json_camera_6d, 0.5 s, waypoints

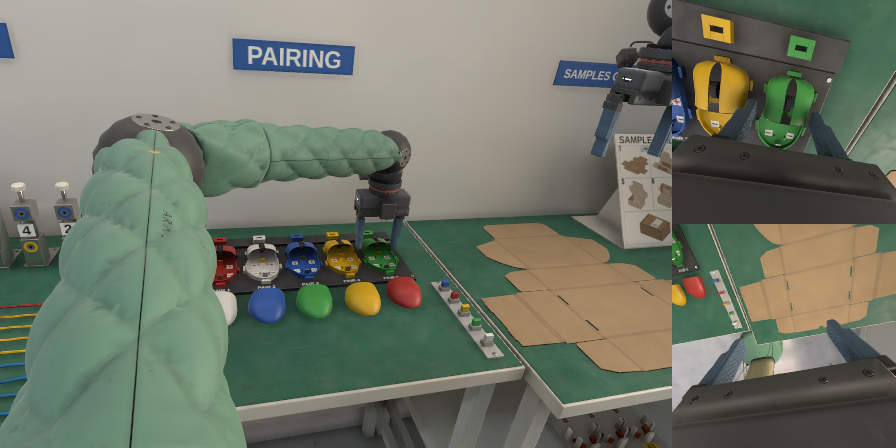R 480 -124 695, -8 89 44, 96 -5 27, 110. L 91 40 953, -8 89 45, 98 -2 22, 71. Base. Camera 494, 8 -89 -45
{"right": {"position": [0.480, -0.124, 0.695], "rotation": [-0.266, -0.448, 0.854, 0.961, -0.050, 0.273], "gripper": 0.110}, "left": {"position": [0.091, 0.040, 0.953], "rotation": [-0.205, -0.453, 0.868, 0.976, -0.024, 0.218], "gripper": 0.071}, "base": [0.000, 0.000, 0.000]}

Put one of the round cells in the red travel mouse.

{"right": {"position": [0.480, -0.124, 0.695], "rotation": [-0.266, -0.449, 0.853, 0.961, -0.051, 0.272], "gripper": 0.110}, "left": {"position": [-0.011, 0.039, 0.879], "rotation": [-0.529, -0.420, 0.738, 0.845, -0.178, 0.504], "gripper": 0.071}, "base": [0.000, -0.001, 0.000]}
